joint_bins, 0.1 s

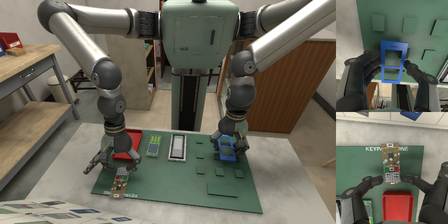R joints 110 43 -123 103 -60 -2 -123, 590 -259 37, 25 1 -97, 1 -100 0, 36, tips 0 -28 129, 23 103 129, 0 26 130, -23 103 129. L joints 118 19 -128 111 -56 14 -96, 483 107 45, 0 3 -100, -7 -100 -3, 50, tips 0 35 145, 23 -32 147, 0 -32 147, -23 -32 147. Torso joints 710. Base. Camera 917 -84 543, -79 -4 -62, -5 100 0

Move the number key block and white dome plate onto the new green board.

125 128 127 128 130 126 128 73 128 128 128 128 128 128 128 128 128 128 128 128 128 128 128 128 128 128 128 69 128 128 128 128 128 128 128 128 128 128 128 128 128 128 128 128
